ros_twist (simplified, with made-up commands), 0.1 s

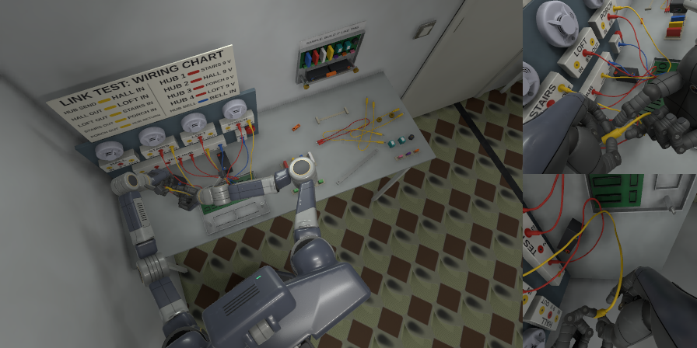R 610 28 245, 80 60 1, -15 21 -97, 16, tips 15 25 124, 15 69 125, 6 44 74, -10 40 66, -22 39 60. L 636 44 236, -26 3 -97, -55 82 17, 1, tips 18 -34 107, 19 -55 108, 7 -45 63, -10 -43 56, -22 -42 51. Base. Camera 66 -52 1474, 31 -18 -93, -57 -82 -3

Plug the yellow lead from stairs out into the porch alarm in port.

right_twist: {linear: {x: 0.007, y: 0.006, z: 0.002}, angular: {x: 0.00, y: 0.00, z: 0.00}}
right_gripper: {position: 0.016}
right_thumb: {thumb_x: 0.000, thumb_y: 0.000, thumb_z: 0.000}
right_index: {index_x: 0.000, index_y: 0.000, index_z: 0.000}
right_middle: {middle_x: 0.000, middle_y: 0.000, middle_z: 0.000}
right_ring: {ring_x: 0.000, ring_y: 0.000, ring_z: 0.000}
right_little: {little_x: 0.000, little_y: 0.000, little_z: 0.000}
left_twist: {linear: {x: 0.000, y: 0.000, z: 0.000}, angular: {x: 0.00, y: 0.00, z: 0.00}}
left_gripper: {position: 0.000}
left_thumb: {thumb_x: 0.000, thumb_y: 0.000, thumb_z: 0.000}
left_index: {index_x: 0.000, index_y: 0.000, index_z: 0.000}
left_middle: {middle_x: 0.000, middle_y: 0.000, middle_z: 0.000}
left_ring: {ring_x: 0.000, ring_y: 0.000, ring_z: 0.000}
left_little: {little_x: 0.000, little_y: 0.000, little_z: 0.000}
cmd_vel: {linear: {x: 0.000, y: 0.000}, angular: {z: 0.00}}
